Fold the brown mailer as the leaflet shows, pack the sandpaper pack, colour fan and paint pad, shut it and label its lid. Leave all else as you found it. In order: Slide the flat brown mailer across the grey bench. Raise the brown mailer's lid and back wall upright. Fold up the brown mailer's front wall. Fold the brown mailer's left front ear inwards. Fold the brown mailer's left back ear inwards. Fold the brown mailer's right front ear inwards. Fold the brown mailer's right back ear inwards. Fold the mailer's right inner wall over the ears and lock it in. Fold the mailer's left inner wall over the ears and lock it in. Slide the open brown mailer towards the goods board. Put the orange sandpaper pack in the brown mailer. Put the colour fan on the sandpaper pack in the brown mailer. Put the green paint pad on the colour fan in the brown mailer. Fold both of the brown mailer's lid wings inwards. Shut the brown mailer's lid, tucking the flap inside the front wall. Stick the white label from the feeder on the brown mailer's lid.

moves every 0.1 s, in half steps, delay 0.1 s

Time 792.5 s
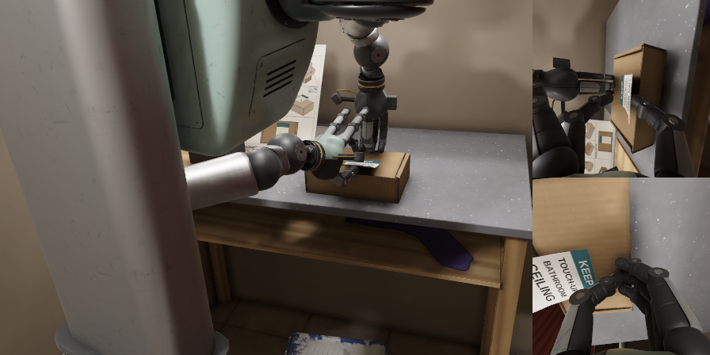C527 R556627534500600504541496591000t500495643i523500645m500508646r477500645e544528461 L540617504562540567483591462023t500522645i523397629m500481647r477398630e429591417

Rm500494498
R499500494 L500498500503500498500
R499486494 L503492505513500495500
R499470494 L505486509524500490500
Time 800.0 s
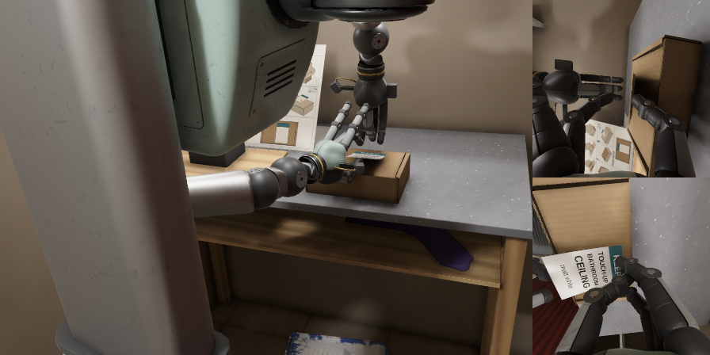C527 R556620532500600504541497591000t500514642i523503652m500522655r477501651e554521460 L543616511568515572493599486025t500524645i523397629m500481647r477398630e427593426

Rt500517488i500503502m500486500
Rt500510491i500501500m500489499r500499499
Rt500503494i500494493m500479492r500492492
Rt500493498i500496476m500478476r500496476
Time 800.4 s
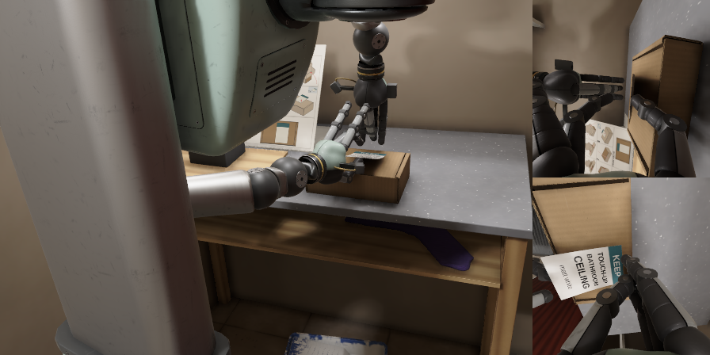C527 R556620532500600504541497591000t500520642i523509655m500531658r477509655e554521460 L544616511568515572493599486025t500523644i523397629m500481647r477398630e427593426

Rt500481501i500503460m500485459r500500461
Rt500479502i500509464m500490458r500509462 Lt500500501
Rt500481503i500510479m500491466r500511477
Rt500487502m500497483r500508491
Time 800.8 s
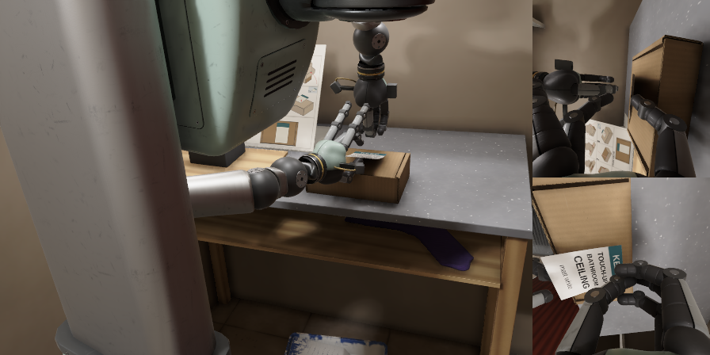C527 R556620532500600504541497591000t500508640i523504619m500520629r477502618e554521460 L544617511568515572493599486025t500524645i523397629m500481647r477398630e427593426

Rt500495500i500504497m500500495r500505497
Rt500496501i500502496m500499498
R499506494m500498498r500501499 L501496502
R498520492t500500502m500498498 L503490510
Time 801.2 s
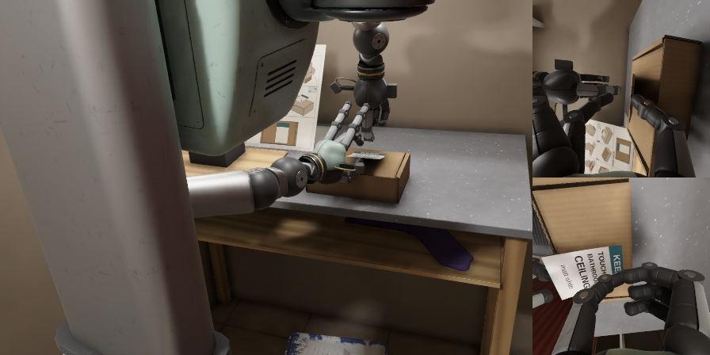C527 R556620532500600504541497591001t500497642i523510610m500516611r477511608e554521460 L544617511568515572493599486025t500524645i523397629m500481647r477398630e427593426

R496526493t500502501m500498498 L504492511
R496522493t500502501m500498499 L502504508t500500499
R497516495t500503501 L501508502
R498512497 L500504500
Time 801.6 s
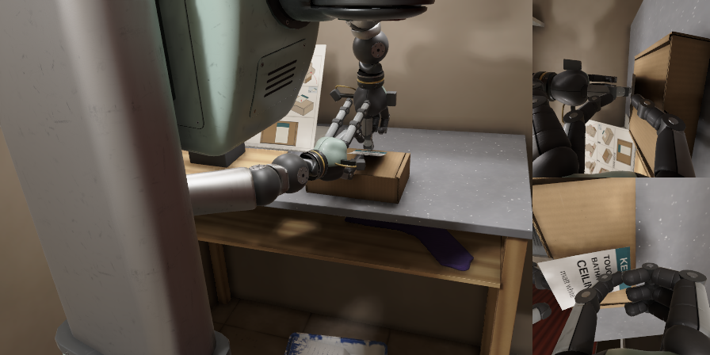C527 R555625532500600504541497591000t500497644i523511608m500514609r477511608e553524460 L544616514568515572493599486025t500524645i523397629m500481647r477398630e428594428

R498512497m500499500
R500510496t500502500 L499498498
R500510496m500498499
R500514496t500501501 Lt500499500
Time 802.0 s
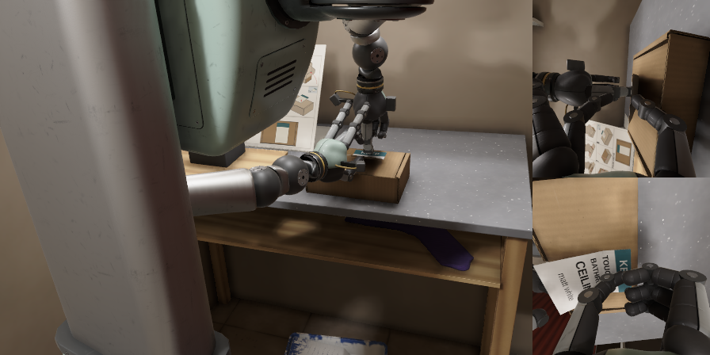C527 R555627532500600504541497591000t500499644i523511608m500512609r477511608e551526460 L544617514568515572493599486026t500524645i523397629m500481647r477398630e428594428

R501516497t500501501
Lt500498500
Lt500497500
hold
